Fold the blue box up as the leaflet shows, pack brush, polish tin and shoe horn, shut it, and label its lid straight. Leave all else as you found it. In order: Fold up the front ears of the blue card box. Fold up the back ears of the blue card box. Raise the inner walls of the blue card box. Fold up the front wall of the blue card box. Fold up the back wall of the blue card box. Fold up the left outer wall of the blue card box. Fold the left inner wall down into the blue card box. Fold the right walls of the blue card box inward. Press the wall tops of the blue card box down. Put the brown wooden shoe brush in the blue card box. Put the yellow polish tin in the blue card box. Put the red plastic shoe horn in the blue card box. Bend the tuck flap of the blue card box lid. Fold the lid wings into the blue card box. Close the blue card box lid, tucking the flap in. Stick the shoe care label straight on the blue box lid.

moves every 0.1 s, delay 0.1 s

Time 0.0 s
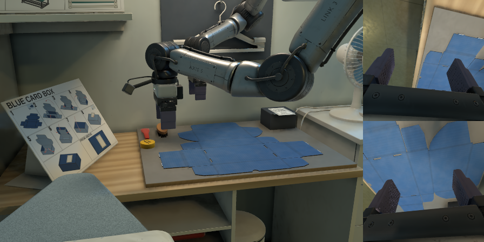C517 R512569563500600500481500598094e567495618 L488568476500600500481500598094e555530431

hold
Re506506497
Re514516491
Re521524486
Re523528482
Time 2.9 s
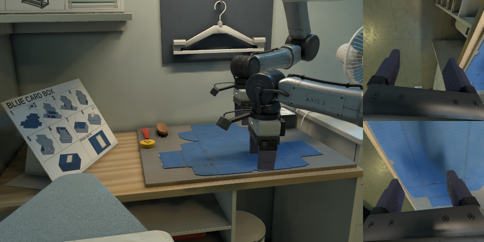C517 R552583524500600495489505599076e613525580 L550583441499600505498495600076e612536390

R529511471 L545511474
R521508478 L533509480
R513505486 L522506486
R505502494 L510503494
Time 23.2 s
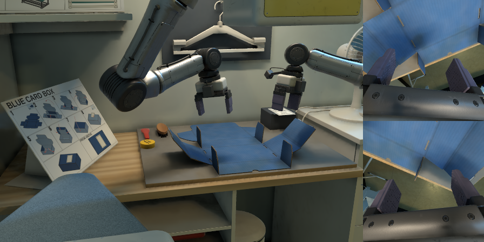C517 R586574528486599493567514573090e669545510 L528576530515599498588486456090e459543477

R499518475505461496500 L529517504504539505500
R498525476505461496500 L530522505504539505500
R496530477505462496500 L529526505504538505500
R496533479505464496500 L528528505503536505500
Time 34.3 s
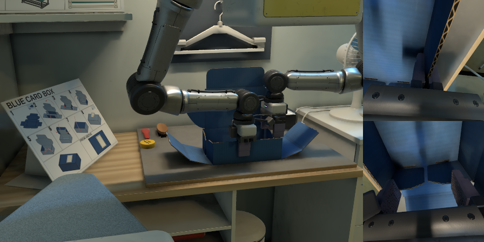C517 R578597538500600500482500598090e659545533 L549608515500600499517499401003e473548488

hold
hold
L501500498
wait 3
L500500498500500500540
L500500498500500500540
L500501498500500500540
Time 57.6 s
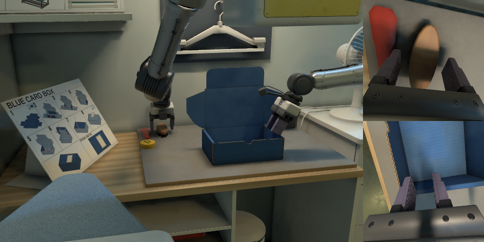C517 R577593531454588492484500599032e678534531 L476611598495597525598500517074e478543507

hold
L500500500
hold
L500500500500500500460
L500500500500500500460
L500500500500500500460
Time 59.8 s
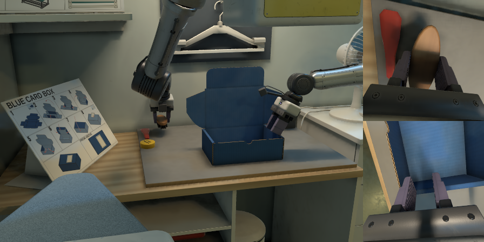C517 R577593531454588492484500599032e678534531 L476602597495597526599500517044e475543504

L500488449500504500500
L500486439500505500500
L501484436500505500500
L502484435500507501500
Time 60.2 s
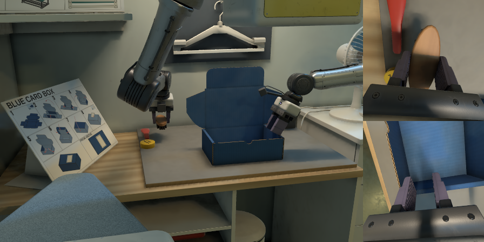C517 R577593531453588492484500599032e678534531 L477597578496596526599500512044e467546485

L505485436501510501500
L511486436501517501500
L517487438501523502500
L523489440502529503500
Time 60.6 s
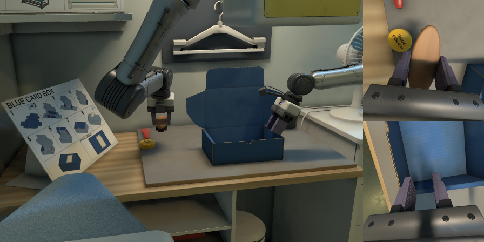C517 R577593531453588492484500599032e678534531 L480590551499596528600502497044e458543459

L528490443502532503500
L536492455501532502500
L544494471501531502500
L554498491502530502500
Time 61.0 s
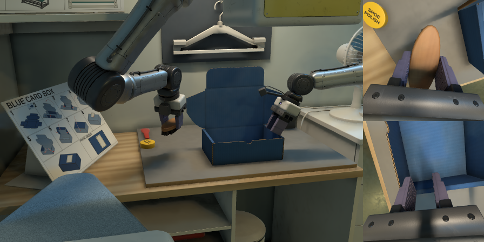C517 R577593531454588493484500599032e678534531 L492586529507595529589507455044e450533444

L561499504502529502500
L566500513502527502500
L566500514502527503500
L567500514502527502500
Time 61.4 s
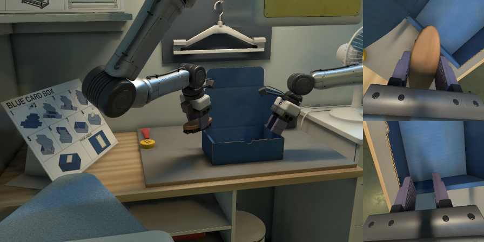C517 R577593531454588492484500599032e678534531 L516585529516595526563511423044e457541453

L565500514502526502500
L562504514501524502500
L557508515501521502500
L545517517501514501500
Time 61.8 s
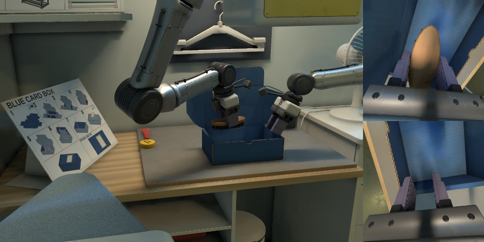C517 R577593531454588492484500599032e678534531 L543586536521595522530515406044e472551472

L533527517501508500500
L519536513500503500500
L510539508
L503537503
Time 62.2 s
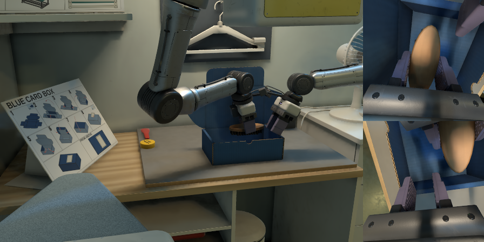C517 R577593531454588492484500599032e678534531 L558596543523595519516516403044e484554482

L499530500
L498519499
L499510500
L500504500
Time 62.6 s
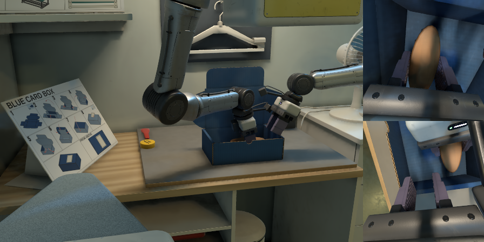C517 R577593531454588492484500599032e678534531 L559609544523595519516516403044e487554482

hold
hold
L499500500500500500512
hold
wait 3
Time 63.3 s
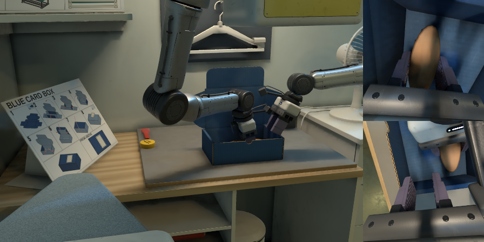C517 R577593531454588492484500599032e678534531 L559610544523595519516516403044e487554482

hold
L500499499
L500492498
L500483496
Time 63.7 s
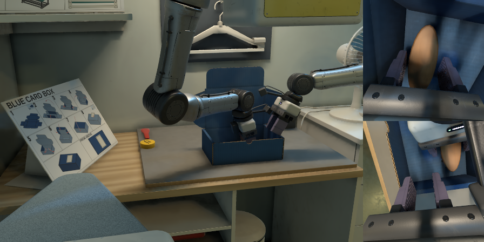C517 R577593531454588492484500599032e678534531 L559610544523595519516516403056e487554482

L500469494
L497459492
L485459490499497500500
L471468488499494500500
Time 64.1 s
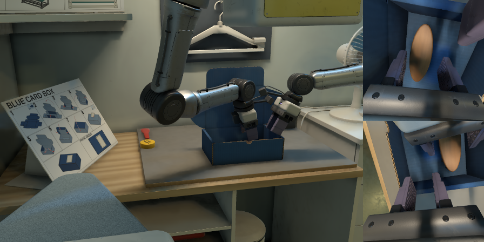C517 R577593531454588492484500599032e678534531 L559598541523595519516516403056e485554481

L453481486498491499500
L440491485497489499500
L432496484497487499500
L431497484497487499500
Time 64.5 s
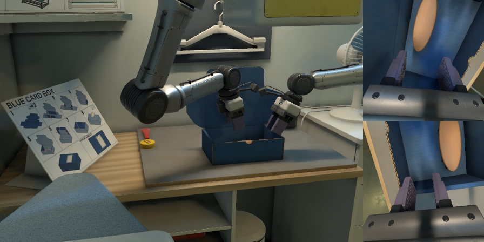C517 R577593531453588492484500599032e678534531 L542588536522596520528513405056e471550472

L431497485498487498500
L431497486498487498500
L433498490497486499500
L435499497497486499500
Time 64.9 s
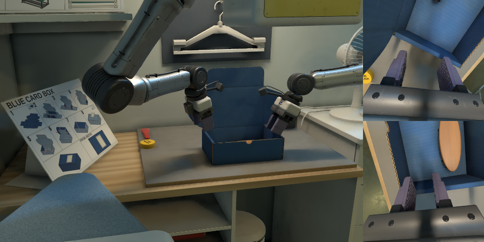C517 R577593531453588492484500599032e678534531 L514587528521596521545509411056e451537457

L439501512497487499500
L442503526498487499500
L446504539498487499500e492494514
L449505543497488499500
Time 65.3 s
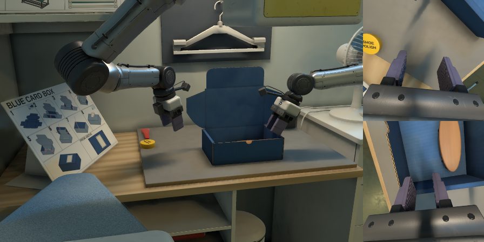C517 R577593531453588492484500599032e678534531 L488587532518596521562505422056e439525453

L453507544497488499500
L459509541498489499500
L470509531499492499500
L482508520500495500500
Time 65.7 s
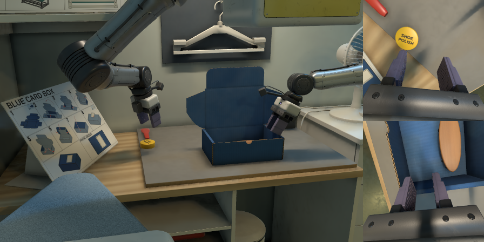C517 R577593531454588492484500599032e678534531 L467590549517596520575501433056e439526463

L492505509
L497502503
hold
hold
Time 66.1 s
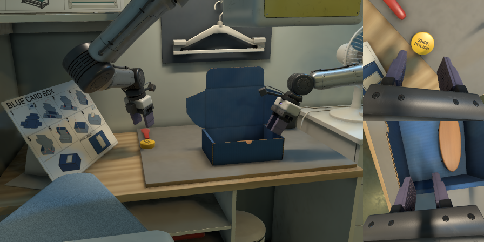C517 R577593531454588492484500599032e678534531 L462592554516596521577500437056e440528467

L501503500499500500526
L502508501
L503513503
L504517504
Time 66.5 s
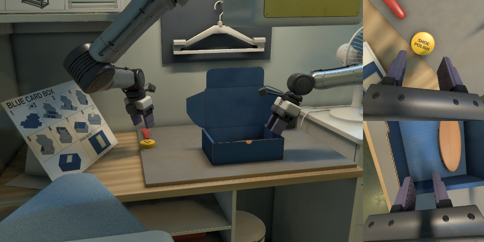C517 R577593531454588492484500599032e678534531 L462594555516597520577500437056e441528468

L505519505
L504519505
L504519504
L503520504
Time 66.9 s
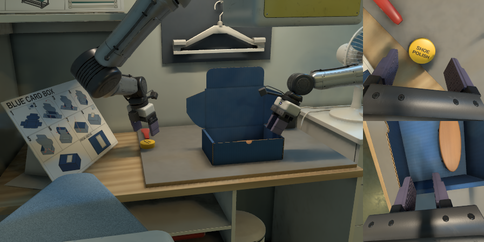C517 R577593531454588492484500599032e678534531 L464601557517597520577500437082e444532470

L503522503
L501523502
L500518500
L500512499
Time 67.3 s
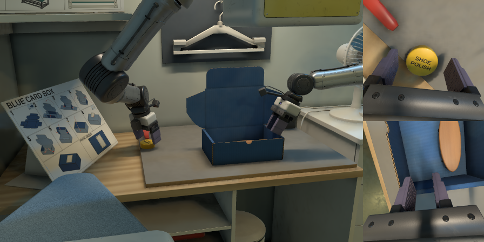C517 R577593531454588492484500599032e678534531 L465610558517597520577500437082e448535473

hold
L499502500
hold
hold
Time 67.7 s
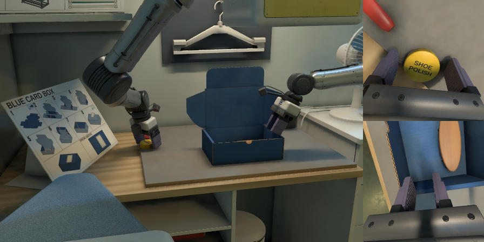C517 R577593531454588492484500599032e678534531 L465613558516597520577500437082e450537474

L500500499500500500460
hold
hold
hold
hold
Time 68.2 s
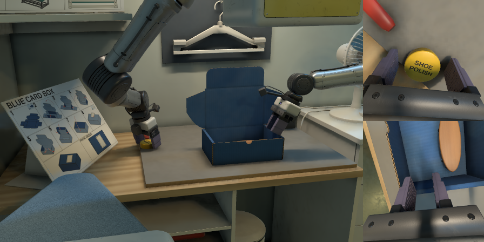C517 R577593531453588492484500599032e678534531 L465614558516597520577500437082e450537474

hold
hold
hold
L500497500
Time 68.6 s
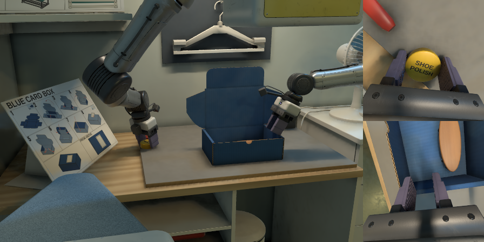C517 R577593531454588492484500599032e678534531 L465614558516597520577500437056e450537474

L500487500
L499476500
L499476500
L500483500
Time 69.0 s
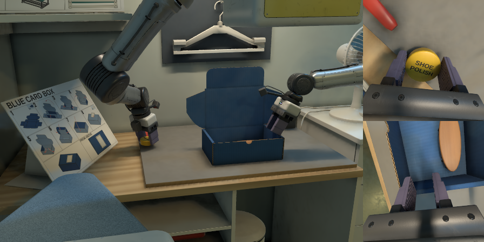C517 R577593531453588492484500599032e678534531 L465609558516597520577500437056e448535473

L501491500
hold
hold
hold
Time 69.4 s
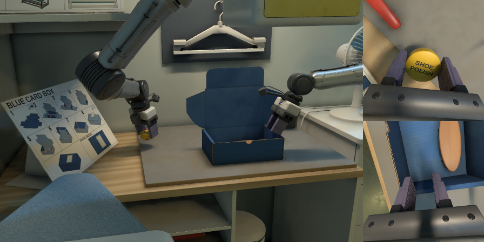C517 R577593531453588492484500599032e678534531 L465604558516597520577500437056e446533472

L503494494500501500500
L509486487500503500500
L516477475500505500500
L524473466501508500500
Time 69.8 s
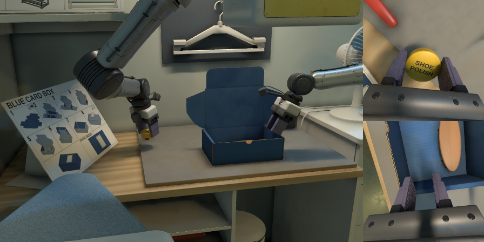C517 R577593531454588492484500599032e678534531 L467601555517597520576500435056e445532470

L531476456501511500500
L536481451500513500500
L539486450500514500500
L542489454501515500500
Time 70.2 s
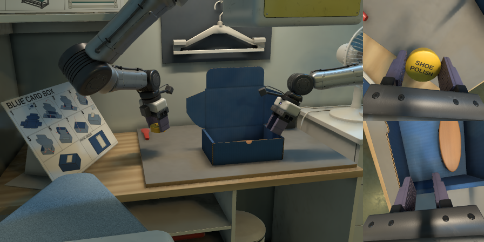C517 R577593531453588492484500599032e678534531 L482590537519597518565501424056e439526455

L548493467501517500500
L553495483501517501500
L560498500501518501500
L563500510501518500500
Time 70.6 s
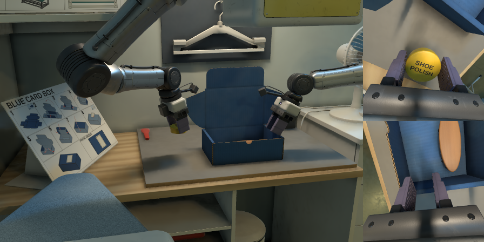C517 R577593531453588492484500599032e678534531 L499588526522596515547503412056e442529454

L563503516501518500500
L558506516501516500500
L545516514501513501500
L531527511500509500500
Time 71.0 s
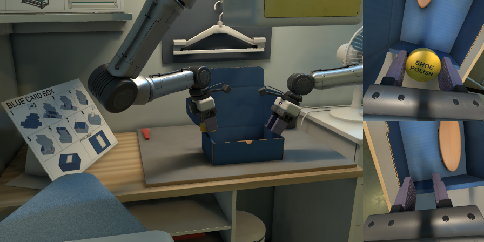C517 R577593531454588492484500599032e678534531 L525589532524596511524505403056e456542468

L516537506500504500500
L505542503
L500539500
L499531500
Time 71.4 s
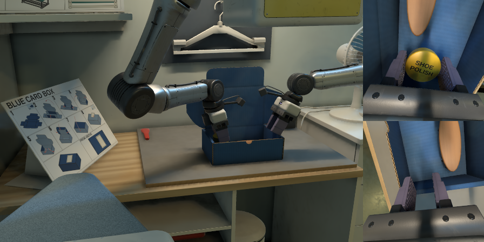C517 R577593531454588492484500599032e678534531 L534603535525597509516505401056e465547473

L499519500
L499510500
hold
L499501499
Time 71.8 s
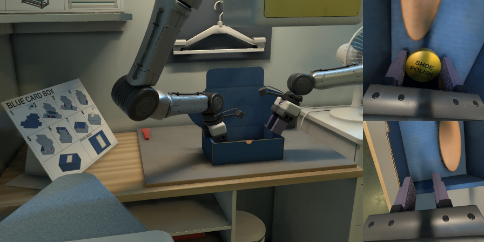C517 R577593531454588492484500599032e678534531 L533612535525596509516505401056e468548473

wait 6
L499501500500500500513
hold
hold
hold
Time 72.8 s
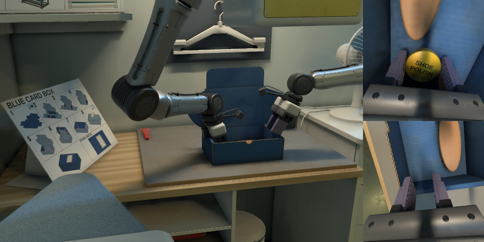C517 R577593531453588492484500599032e678534531 L533612535525596509516505401056e468548473

hold
L500500499
hold
hold
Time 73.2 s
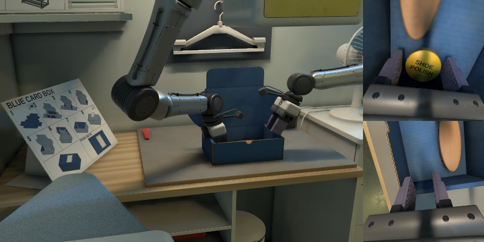C517 R577593531454588492484500599032e678534531 L533613535525596509516505401069e468548473

L500496500e501500498
L500488500e499499498
L500476500e495497499
L499462500
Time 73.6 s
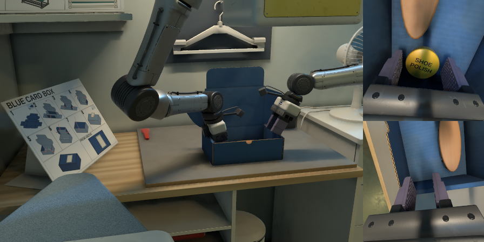C517 R577593531454588492484500599032e678534531 L533608535525596509516505401069e467548472

L495455499500497500500
L488457497499492501500
L475468493497483501500
L461480490495472502500
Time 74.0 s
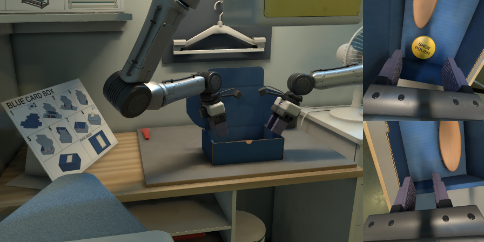C517 R577593531453588492484500599032e678534531 L530592534523597510524505403069e463546471

L450490486494465502500
L446495485494461503500
L445497487494461503500
L446498493494461503500
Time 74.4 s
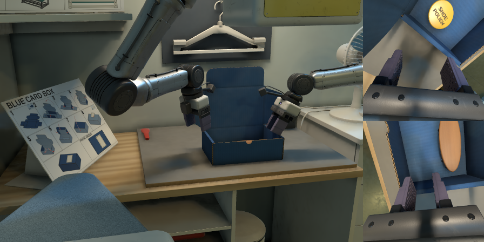C517 R577593531453588493484500599032e678534531 L507587528513598512573498432069e454539455

L447499505495463503500
L449501520495465503500
L451503534495468502500
L453505545496470502500
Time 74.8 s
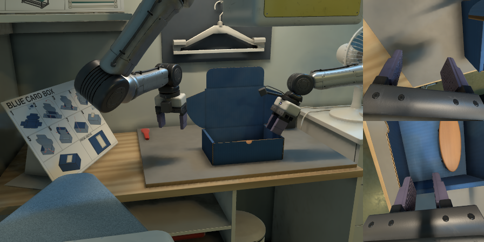C517 R577593531453588493484500599032e678534531 L488588532505599509596497471069e451537452

L458507550496474502500
L465510553497479502500
L473514554498485502500
L479517556499491501500
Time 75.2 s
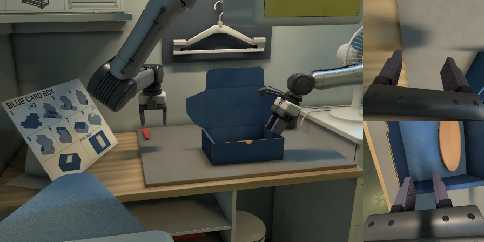C517 R577593531454588492484500599032e678534531 L471591552501600505600499506069e454540467

L484517555499494501500
L486516553500495501500
L489514545500496501500
L492511533500498501500
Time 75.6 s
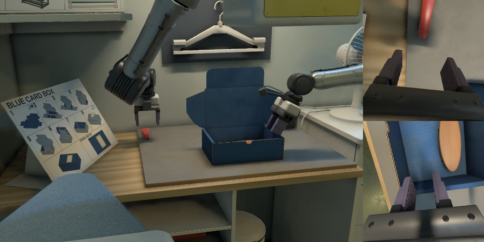C517 R577593531454588492484500599032e678534531 L463598574500600503599499516069e460541489

L495507519500499501500
L498503507
hold
hold
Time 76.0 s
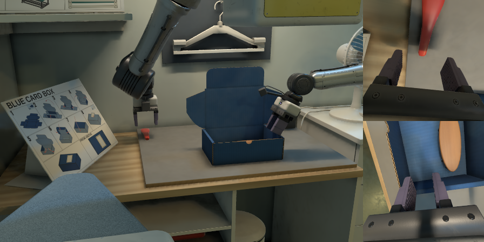C517 R577593531454588492484500599032e678534531 L461600581499600503598500518069e464540499

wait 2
L500503502500500500479
L499507504
L499511507500501500500
L499514508
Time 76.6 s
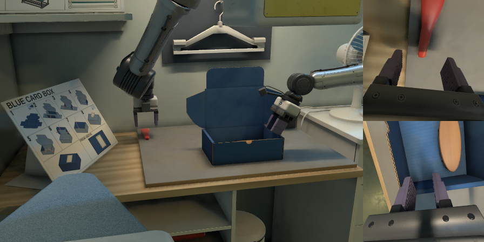C517 R577593531454588492484500599032e678534531 L461602581499600503598500518069e464539500

L499516509
L499518509
L499521505
L499521503
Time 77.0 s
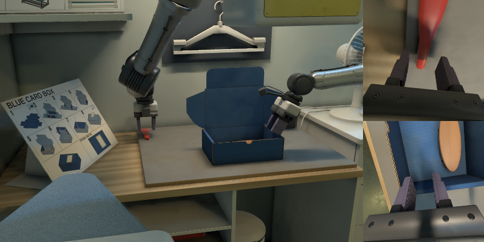C517 R577593531454588492484500599032e678534531 L460608585500600503598500517048e468539505

L499517500
L500511500
hold
hold
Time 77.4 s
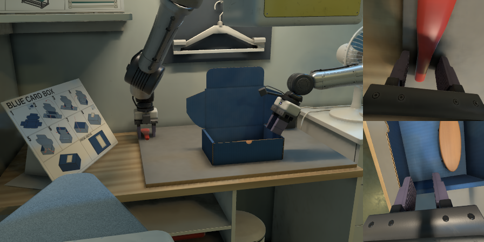C517 R577593531454588492484500599032e678534531 L460615586500600503598500517048e471538509

L499501500500500500464
hold
hold
hold
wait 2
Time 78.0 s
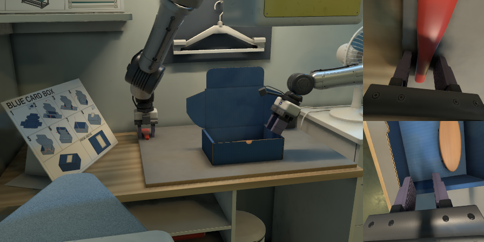C517 R577593531454588492484500599032e678534531 L460615586499600503599500517037e471538510

hold
hold
L500499500
L500488500
